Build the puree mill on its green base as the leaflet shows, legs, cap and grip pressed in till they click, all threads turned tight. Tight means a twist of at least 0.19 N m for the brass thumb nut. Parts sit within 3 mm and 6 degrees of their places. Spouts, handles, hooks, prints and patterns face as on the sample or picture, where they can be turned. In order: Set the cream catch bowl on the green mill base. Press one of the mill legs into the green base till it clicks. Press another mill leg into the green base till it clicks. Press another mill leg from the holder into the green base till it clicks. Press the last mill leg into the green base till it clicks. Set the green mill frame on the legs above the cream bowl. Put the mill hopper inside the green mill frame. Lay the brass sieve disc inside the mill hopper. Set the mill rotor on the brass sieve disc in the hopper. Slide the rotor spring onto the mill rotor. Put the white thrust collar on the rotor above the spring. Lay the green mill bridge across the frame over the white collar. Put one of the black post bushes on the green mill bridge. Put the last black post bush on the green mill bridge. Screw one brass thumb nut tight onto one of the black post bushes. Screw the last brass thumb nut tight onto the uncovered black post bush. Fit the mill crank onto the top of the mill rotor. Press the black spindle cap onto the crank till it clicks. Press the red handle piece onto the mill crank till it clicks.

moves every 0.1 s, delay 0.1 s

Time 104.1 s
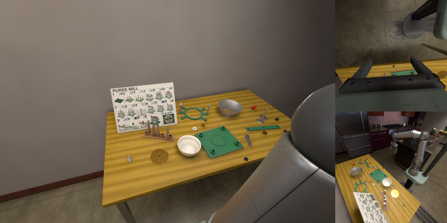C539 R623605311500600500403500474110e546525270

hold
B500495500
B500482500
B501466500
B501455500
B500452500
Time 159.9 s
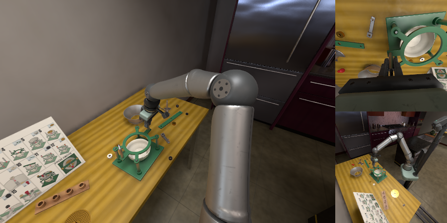C539 R474639390479597512450500413013e539544319

R500499499
hold
hold
R500501499500500500513
R500498500
R500490501
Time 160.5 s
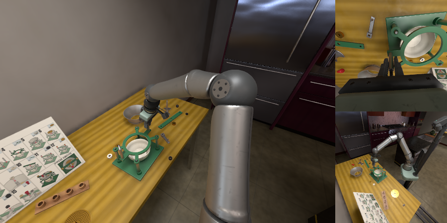C539 R474640390479597512450500413015e538544320

R501481501
R500476499
R500474499
R500475500e503496493
R499479502
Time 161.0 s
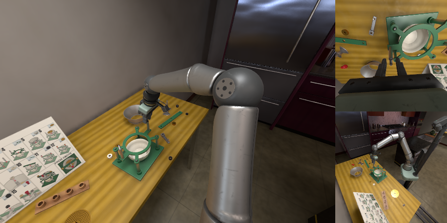C539 R474629390478597512450500413026e539541316

R495490506502498499500
R490500510504496497500
R485511516506495495500
R481518522508494494497
R476522526510491492500
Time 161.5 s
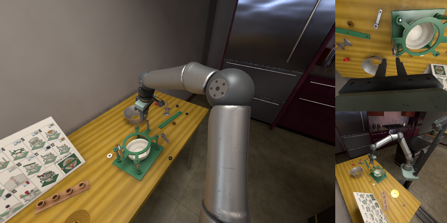C539 R469627396483597518456508411026e536542318

R473525530512490491500
R471526532512490490500
R471526532511490489497
R471525531511490489500
R473525529511491490500
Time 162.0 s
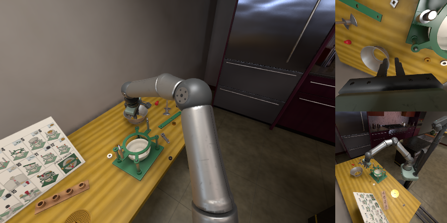C539 R454641412496594534477533408020e518554331

R477524525509492491500
R482523520507494493500
R490522511504497496500
R497518504502499498500e495511506
R500510501
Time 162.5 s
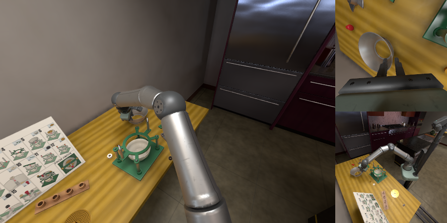C539 R444654423504589545493546411020e503568337

hold
R500500500
hold
R501502501
R501511506
R501521511
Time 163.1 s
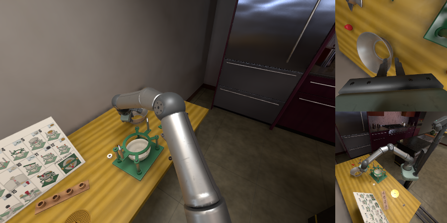C539 R444656423504589546493546411020e503570338

R501523512
R500518509
R500510505
hold
hold
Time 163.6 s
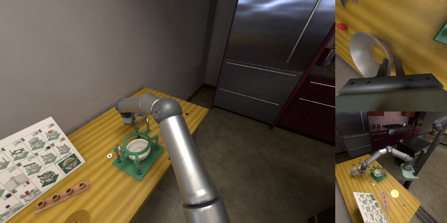C539 R445666428504589546493546411020e501577342

R500499500500500500480
hold
hold
hold
hold
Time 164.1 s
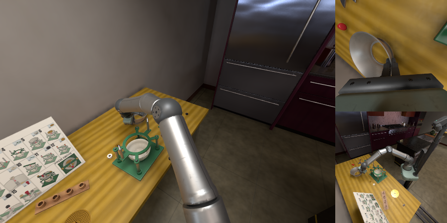C539 R445665428504589546493546411003e501577342

hold
R500491500
R500480500
R500468501
R500462500
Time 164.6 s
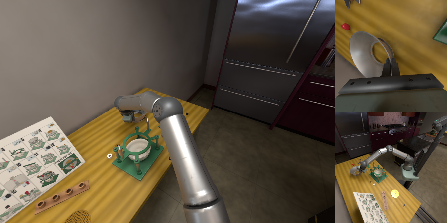C539 R445659428504589545493546411003e501576341

R501457496
R502457490
R503461480501501500500
R505467471500502500500e512469480
R507472463500503500500e513468477
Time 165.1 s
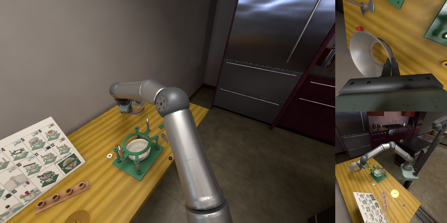C539 R446637421504589546492546412003e505563335

R507477459500503500500e512467473
R507479456500503500500e511468470
R508479455500503499500
R508479455500503499500
R507478456500503500500
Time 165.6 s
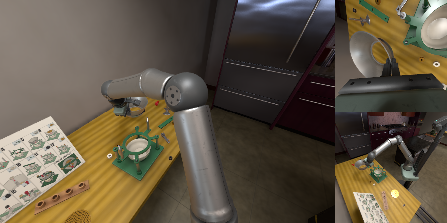C539 R450624398507589545487546412003e511545319

R508479456500503500500
R508479456500503500500
R507479456500503500500
R507480457500503500500
R507484459500503500500
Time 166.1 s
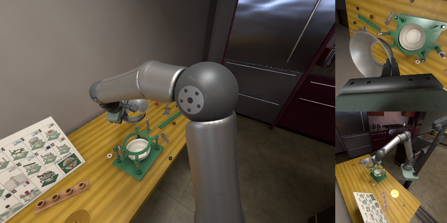C539 R454613373509589545482546413003e516532298

R507489460500503500500
R506501462500503499500
R505513465500502499500
R504526475500501500500
R503534484500501500500
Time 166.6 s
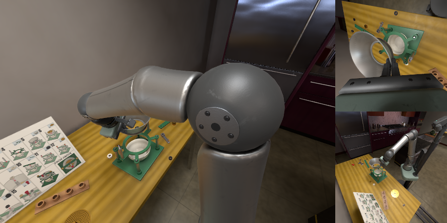C539 R457613353512589544478546414003e519526281

R501536492
R500532497
R500524499e496504517
R500515500
R501507501
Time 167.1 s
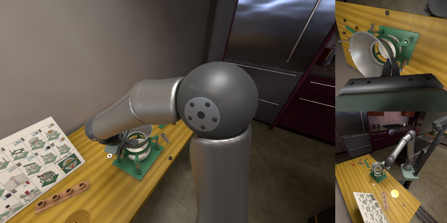C539 R457630350512589544477546414003e516528287

R500502500
hold
hold
R499505501
R499510501500500499500
R500510501
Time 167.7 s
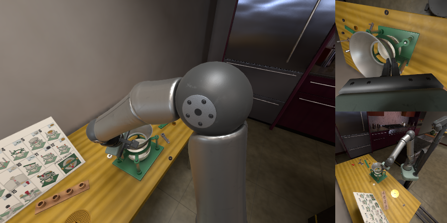C539 R457633350512589544477546414003e516529290

R500507501
R500506500
R500507500
R500507500
R500507500
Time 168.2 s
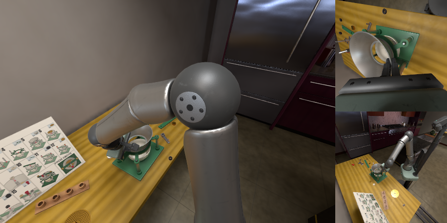C539 R457637350513589544477546414003e514530293

hold
hold
R500501500
hold
R500501500500500500513
hold
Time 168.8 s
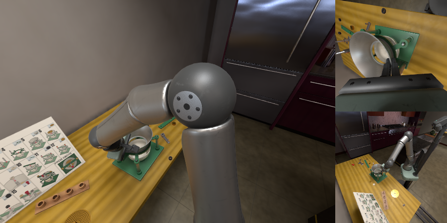C539 R457639350513589544478546414003e513531294

R500498499
R499489495
R498480491
R497474491
R498471494
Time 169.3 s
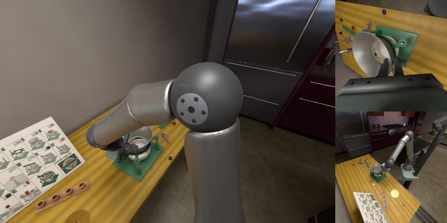C539 R457636349513589544478546414016e515529290

R499468496
R498468497499500500500
R493479491497500500500
R486494483496500501503
R480510475495500502500
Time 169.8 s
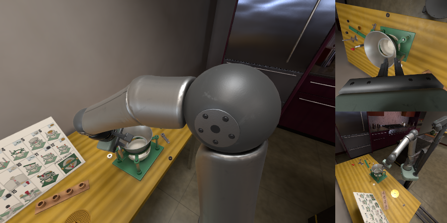C539 R455619344513590542477544413016e518526280

R476522469493500502500
R472530464491499502500
R469533460491499502503
R467534458490500503500
R466534458490500503500e475517527
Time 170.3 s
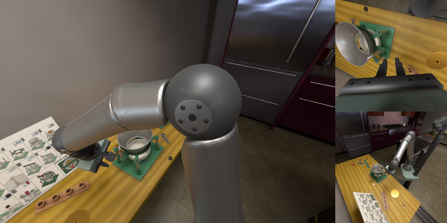C539 R440631327509595530477531408022e510529289

R467534457490499503500
R467534457490499503504
R467533457490499503500
R468533459490499503500
R472530464491500503500
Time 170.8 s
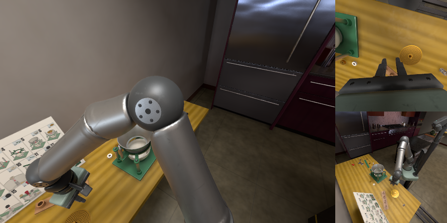C539 R422650303504599511477512403026e494540301

R477528470493500503500
R485525481496500502500
R494521492498500501500
R498512498
hold
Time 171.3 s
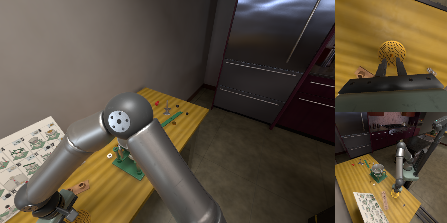C539 R411664290501600501476501403026e480550306

hold
hold
hold
R501510500
R501520500
R500521500e490512507
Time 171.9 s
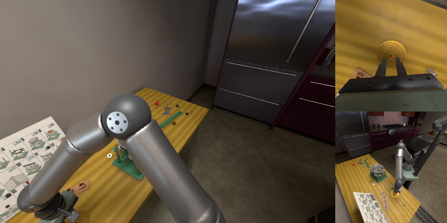C539 R411666289500600500476500403026e479551306

R500516500e492510506
R500509500e495505502
R500503499e498501500
hold
R500500500500500500474
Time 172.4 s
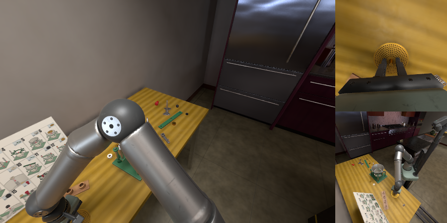C539 R411675289500600500477500403026e475555308

R500500500
hold
hold
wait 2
R500488500
R500475500
